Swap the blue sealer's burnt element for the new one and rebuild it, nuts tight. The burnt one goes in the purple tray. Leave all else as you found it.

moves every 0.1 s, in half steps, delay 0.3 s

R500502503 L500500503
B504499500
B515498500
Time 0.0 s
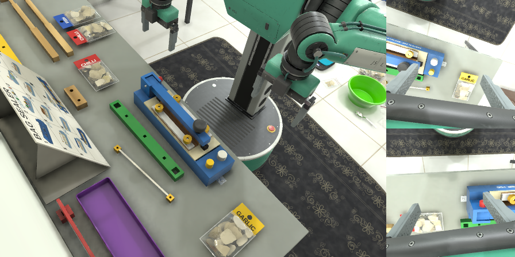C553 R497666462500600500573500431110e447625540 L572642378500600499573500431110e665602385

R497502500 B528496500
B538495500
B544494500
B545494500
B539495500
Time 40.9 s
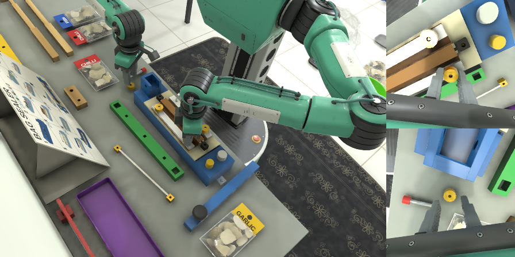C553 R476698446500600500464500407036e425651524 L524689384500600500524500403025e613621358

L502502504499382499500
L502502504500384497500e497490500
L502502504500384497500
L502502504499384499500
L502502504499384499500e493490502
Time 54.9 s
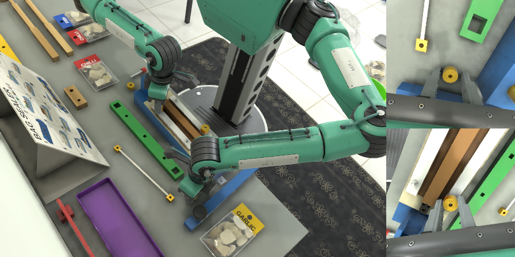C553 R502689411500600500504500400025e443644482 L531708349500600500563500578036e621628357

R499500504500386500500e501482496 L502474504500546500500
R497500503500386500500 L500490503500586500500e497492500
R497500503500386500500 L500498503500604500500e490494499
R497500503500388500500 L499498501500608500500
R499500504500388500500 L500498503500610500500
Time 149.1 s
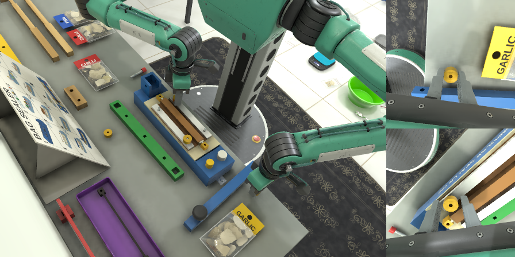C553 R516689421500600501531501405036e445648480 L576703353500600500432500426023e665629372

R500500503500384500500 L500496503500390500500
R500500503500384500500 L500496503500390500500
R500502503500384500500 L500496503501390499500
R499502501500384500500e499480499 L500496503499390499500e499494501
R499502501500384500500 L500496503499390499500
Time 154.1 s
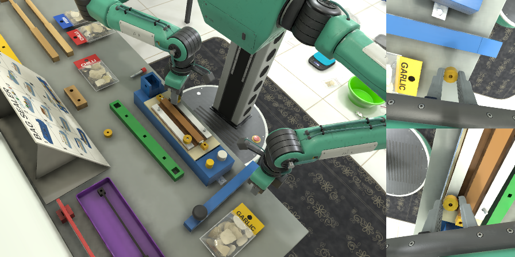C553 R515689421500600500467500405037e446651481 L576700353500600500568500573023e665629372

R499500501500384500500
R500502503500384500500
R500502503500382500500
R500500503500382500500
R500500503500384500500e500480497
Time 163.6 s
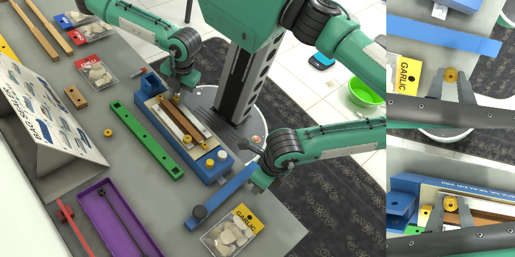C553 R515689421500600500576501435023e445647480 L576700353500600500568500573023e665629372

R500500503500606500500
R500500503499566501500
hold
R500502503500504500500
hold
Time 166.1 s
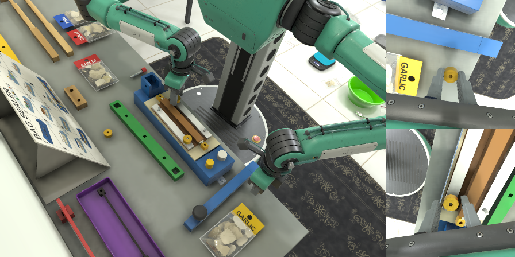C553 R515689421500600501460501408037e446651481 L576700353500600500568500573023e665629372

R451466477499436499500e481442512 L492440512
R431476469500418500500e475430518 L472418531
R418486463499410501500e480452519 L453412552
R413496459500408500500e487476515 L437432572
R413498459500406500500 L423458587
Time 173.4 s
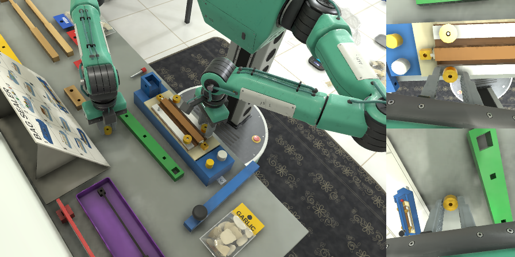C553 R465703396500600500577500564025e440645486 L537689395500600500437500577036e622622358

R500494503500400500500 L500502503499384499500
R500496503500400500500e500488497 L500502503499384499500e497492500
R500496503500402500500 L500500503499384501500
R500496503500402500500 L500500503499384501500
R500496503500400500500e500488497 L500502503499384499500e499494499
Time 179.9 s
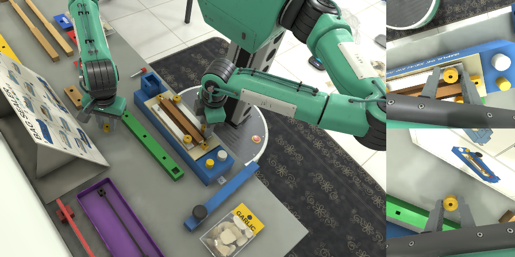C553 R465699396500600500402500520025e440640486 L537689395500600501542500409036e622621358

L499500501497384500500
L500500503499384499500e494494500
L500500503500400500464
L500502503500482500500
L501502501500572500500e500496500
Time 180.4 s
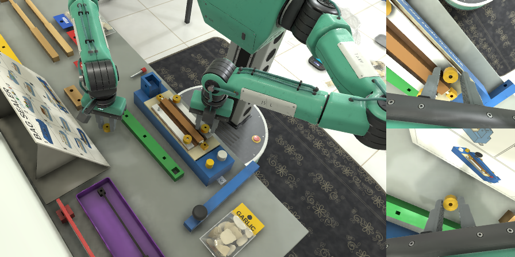C553 R465699396500600500402500520025e440640486 L537689395500600500600500499036e621620358

L500502503501610501500
L500502503500618500500
L500502503501618501500e500498500
L499502501501618501500
L499502501501616501500
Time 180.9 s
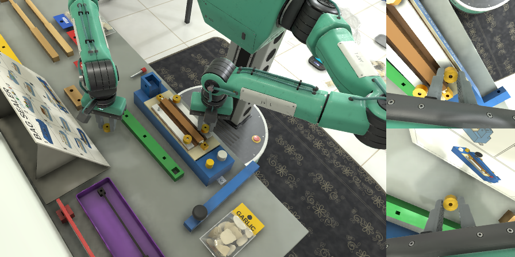C553 R465699396500600500402500520025e440640486 L537689395500600500596500471023e622621358

L499502501501616501500e500496500
L500502503501616501500
L500502503501616501500
L500502503501618501500e500500500
L500502503501618501500
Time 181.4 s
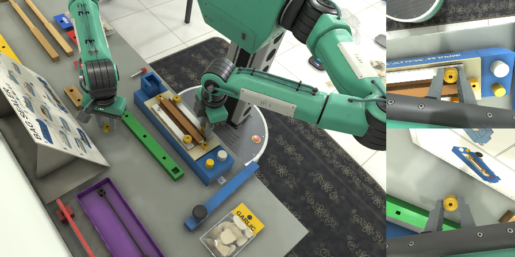C553 R465699396500600500402500520025e440640486 L538689395500600500514500401023e621621358

L500502503503616500500
L500502503503616500500e500498500
L500502503503616500500
L500502503500618500500e497498500
L500502503500618500500
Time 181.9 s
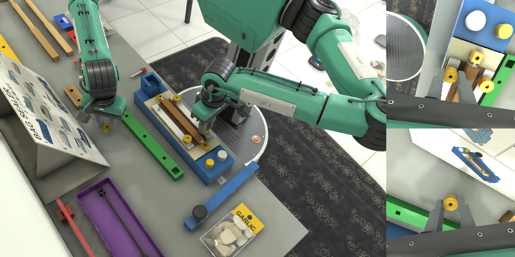C553 R465699396500600500402500520025e440640486 L537689394500600500417500444023e622621358

L500502503501616499500e499500499
L500502503503616500500
L500502503501616501500e499496501
L500502503501616501500
L500502503501618501500
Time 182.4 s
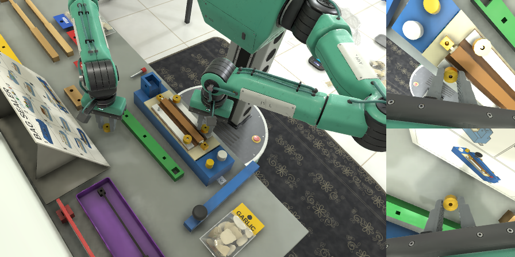C553 R465699396500600500402500520025e440640486 L537690394500600500413500550023e622622358

L500502503501618501500e503498500
L500502503501608501500
L500502503501566501500
L500502503500524500500
hold
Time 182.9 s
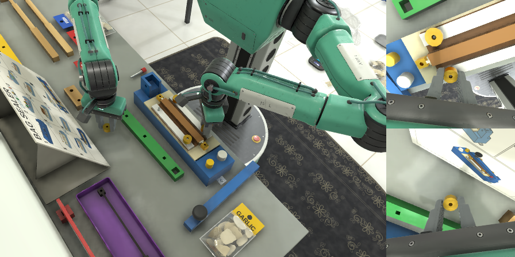C553 R465699396500600500402500520025e440640486 L537690395500600499507501600023e622622358

hold
L500502503500450500513
L500502503500402500500e497494500
L500502503500388500500
L500500503500386500500e496490502
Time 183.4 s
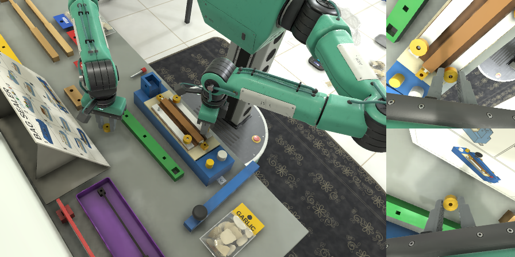C553 R465699396500600500402500520025e440640486 L537690395500600499521501598023e622623358

L501500501499386499500
L500500503499386499500
L500502503500386500500
L500502503500386500500e496494502
L500500503499386499500
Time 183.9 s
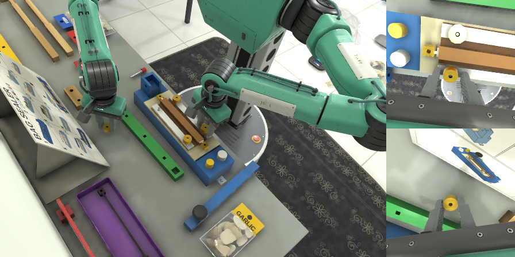C553 R465699396500600500402500520025e440640486 L537690395500600500424500565036e622622358

L499500501499388499500
L500502503499388499500e497492500
L501502501499386499500
L500500503499386499500
L500500503500386500500e503496500
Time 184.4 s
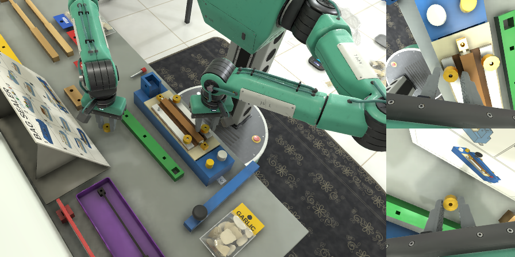C553 R465699396500600500402500520025e440640486 L537690395500600500407500463036e621621358

L500502503500386500500
L500502503499386499500
L500500503499388499500e497492500
L500500503499388499500
L500502503499386499500
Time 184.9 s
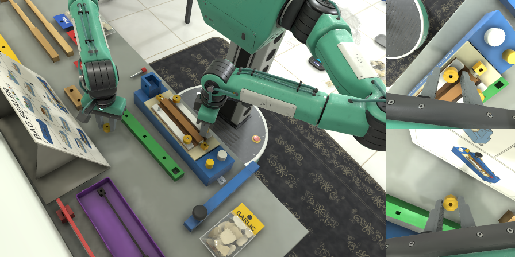C553 R465699396500600500402500520025e440640486 L537690395500600501491501400036e622622358

L499502501499386501500e499494501
L499500501499386501500
L500500503499386499500
L501500501499386499500e497494500
L501500501500402500464
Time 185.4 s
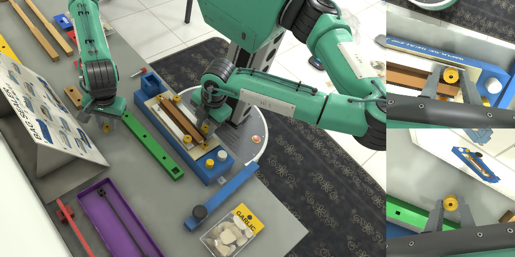C553 R465700396500600500402500520025e440640486 L537690395500600500584501446036e622620358

L500500503500482500500
L500502503500566500500e497496500
L500502503501602501500
L500502503500608500500
L500502503500608500500e494496500
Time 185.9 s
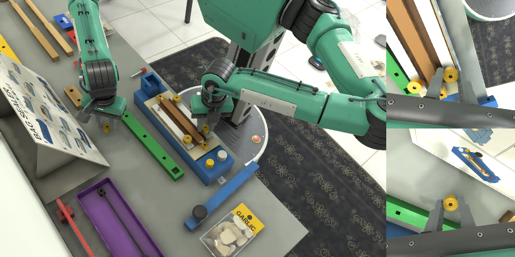C553 R465699396500600500402500520025e440640486 L537690395500600500600500501025e622620358

L500502503501608501500
L500502503501608501500
L500502503501608501500e500500500
L500502503501608501500
L500502503501608501500e499494501
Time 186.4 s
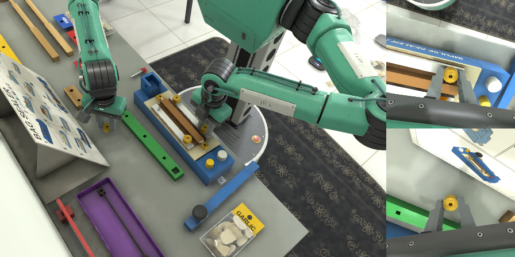C553 R465699396500600500402500520025e440640486 L537690395500600500553500415025e622621358

L500502503503608500500
L500502503503608500500
L500502503503608500500
L500502503503608500500e497498500
L500502503503608500500
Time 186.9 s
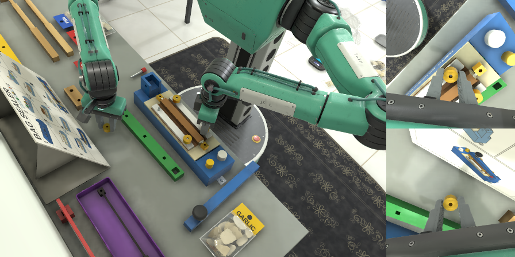C553 R465699396500600500402500520025e440640486 L537690395500600500453500412025e622621358

L500502503500606500500
L500502503500606500500e497496500
L500502503500608500500
L500502503500610500500
L500502503500610500500e497498500
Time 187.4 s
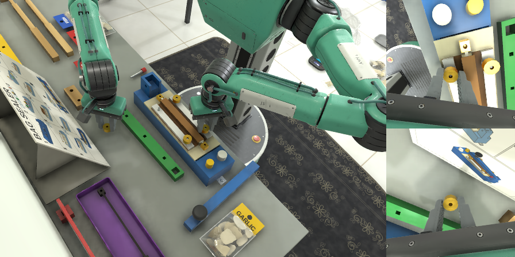C553 R465699396500600500402500520025e440640486 L537690395500600500400500494024e622622358

L500502503501610501500
L500502503500612500500e500494500
L500502503500614500500
L500500503500606500500
L500500503500566500500
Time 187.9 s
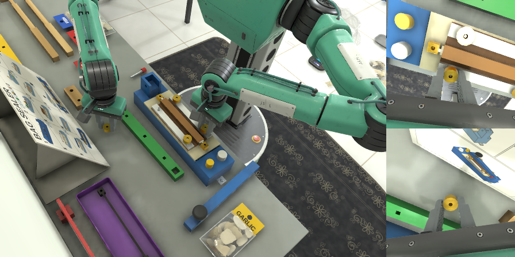C553 R465699396500600500402500520025e440640486 L537690395500600500442500582024e622622358

L500500503500524500500
hold
hold
L500500503500530500500
L500500503500554500500e497494500
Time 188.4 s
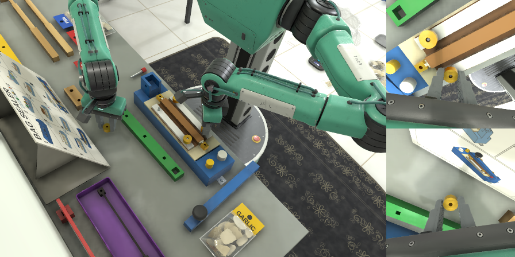C553 R465699396500600500402500520025e440640486 L537690395500600500500500600023e622623358

L500500503500542500500
L500500503500518500500
hold
hold
L500502503500504500512
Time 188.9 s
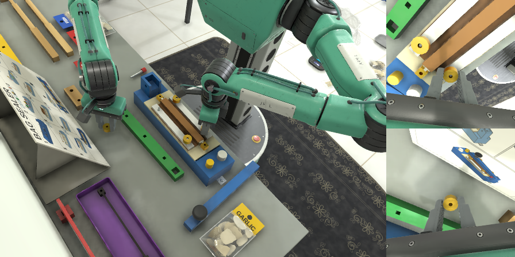C553 R465699396500600500402500520025e440640486 L537690395500600500524500597024e622622358

hold
hold
hold
hold
L500500503
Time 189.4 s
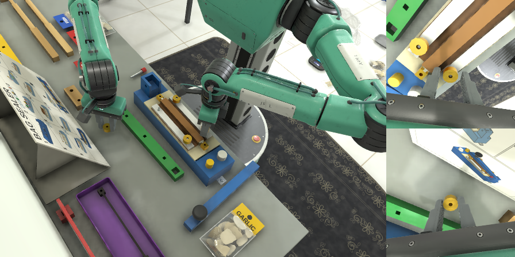C553 R465699396500600500402500520025e440640486 L537690395500600500525500597036e622622358

R503498503500498500500 L500498503
R519490509500490500500 L500484503
R538478518500482500500 L500472497500498500509
R559464527500474500500 L503466479500486500500
R575454533500468500500e499468499 L508466456500472500500
R584450536500464500500 L512474424500458500500e540488507
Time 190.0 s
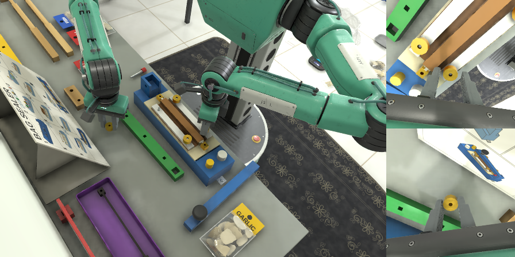C553 R469697397500600500401500512025e440639486 L537686394500600500525500597045e622621358

R588452537501462499500 L515486400500448500500e541490508
R589456535501462499500 L516496390500446500500
R582466534501466499500 L516502390499446499500
R562486527501474499500 L516512390499444499500
R541508521501482499500 L515526395497444500500
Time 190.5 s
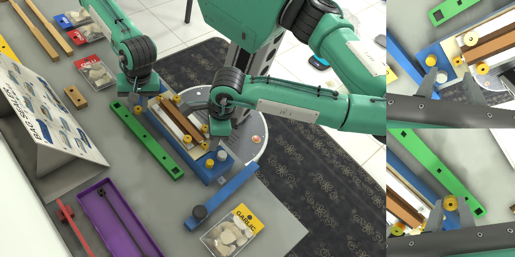C553 R492684407500600500402500478025e440632484 L541680372500600501485499599045e633620360

R522514512500490500500 L513548409497448500500e499512499
L511566432499452499500e494514497
L505566462497464500500
L502558489497478500500
L500532500
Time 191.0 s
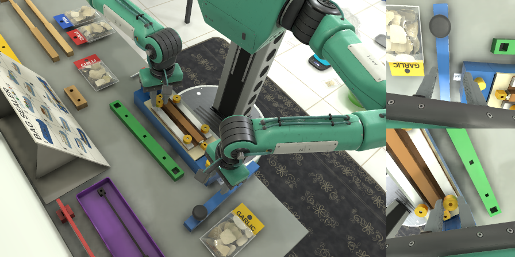C553 R502683411500600500407500464025e442632482 L545690345500600501438500579045e636624360

hold
L499502504500500500500
hold
R500502503500496500500 L500504503
R500506503500482500500 L500516503
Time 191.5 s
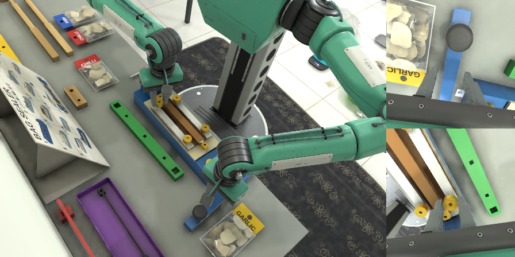C553 R502683411500600500407500464025e442632482 L545698343500600500431500572045e636627360

R500510503500468500500 L500530503
R500514500500476500500 L499538504
R499516501 L499536504
R500518503 L500528503499498501500
R500520503500508500500 L501518501500498500460
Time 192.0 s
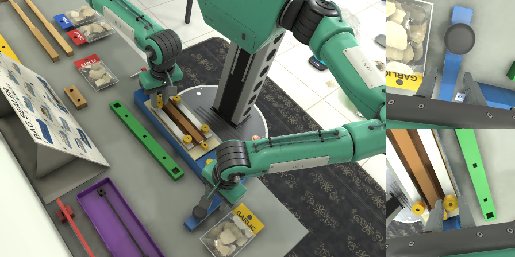C553 R502685410500600500414500449025e442633482 L545704343500600500431500572045e635629359

R500512503500550500500e499498501 L500508503500500500460
R500504503499594499500e500496500 L500502503500500500460
R497504503497612500500 L500500503500500500473
R497504503500616500500
R497504503500618500500e500500500
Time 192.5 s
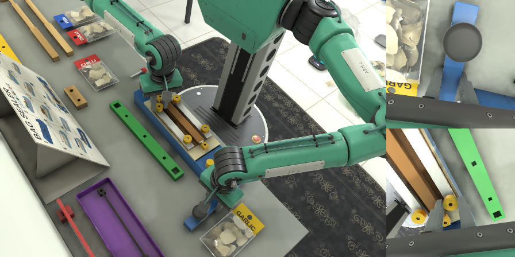C553 R502688410500600500401500483025e442635482 L545708343500600500430500572027e634630359

R497504503500618500500
R497504503500618500500
R497502503500618500500e500500500
R497502503500616500500
R497502503500616500500e500500500
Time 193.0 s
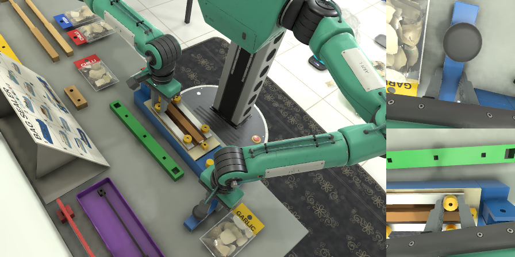C553 R502688410500600500442500581025e442636482 L545708343500600500430500572027e634630359

R497502503500618500500
R497502503499618501500e500500500
R497504503500618500500
R497504503500618500500e500500500
R497502503500618500500
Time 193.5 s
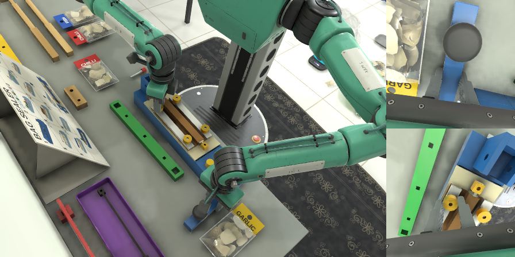C553 R502688410500600500548500588025e442637482 L545708343500600500430500572027e634630359

R497502503500618500500
R497502503500616500500e500502500
R499502504500616500500
R499502504500618500500e500502500
R499502504500618500500
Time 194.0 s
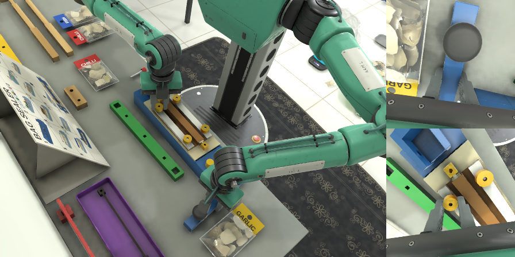C553 R502688410500600500600500495025e442639482 L545708343500600500430500572027e634630359

R499502504500616500500e500504500
R499502504500616500500
R499502504500618500500e501502499
R499502504500618500500
R500502503500616500500
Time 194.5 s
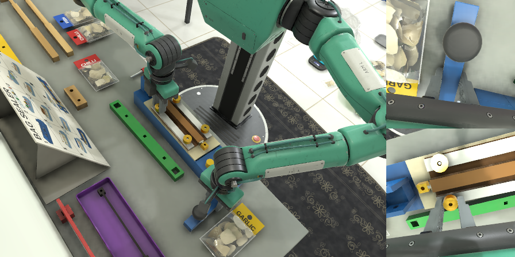C553 R502688411500600500539500408025e443641482 L545708343500600500430500572027e634630359

R500502503500608500500e501502499
R500502503500568500500
hold
R500502503500504500500
hold
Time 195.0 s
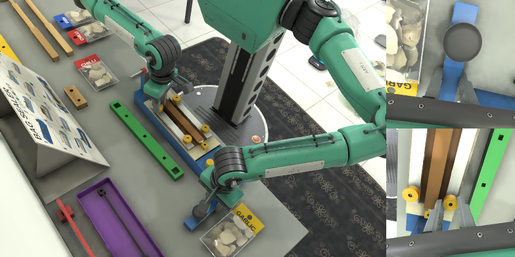C553 R502688411500600500447500415025e443642482 L545708343500600500430500572027e634630359

hold
R500504503500450500511 L500470503
R499504501500400500500 L500446503
R497502503500384500500 L500458503e501476501
R499500504500384500500e499484499 L500484503e496486499
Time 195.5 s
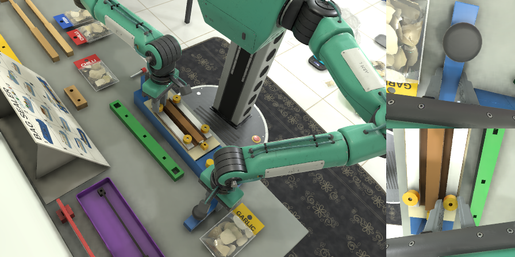C553 R502689410500600500469500405036e443642482 L545704343500600500430500572027e635630359

R500500503500384500500
R501500501500384500500
R500502503500382500500
R500500503500382500500e501484496
R500500503500384500500
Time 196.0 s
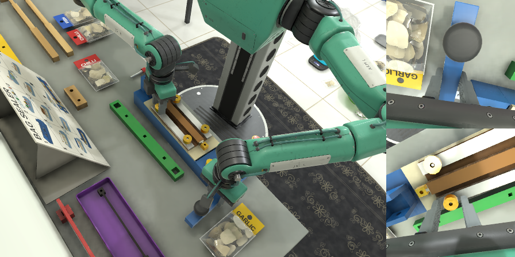C553 R502689410500600500563500423036e443640482 L545700343500600500430500572027e635627360

R500500503500384500500
R500500503500384500500
R500502503500384500500e501488499
R500502503500384500500
R500502503500384500500
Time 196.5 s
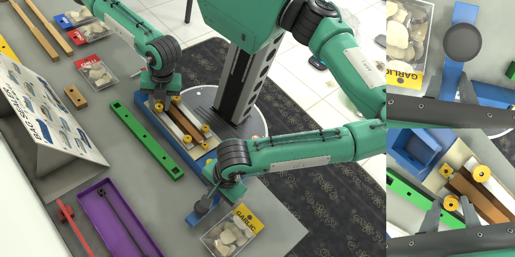C553 R502689411500600500594500534036e442639482 L545700343500600500430500572027e636628360

R499502504500384500500
R499500501499384501500e501484496
R500500503499382501500 Le500502500
R500500503500382500500 L500498503
R500500503500384500500
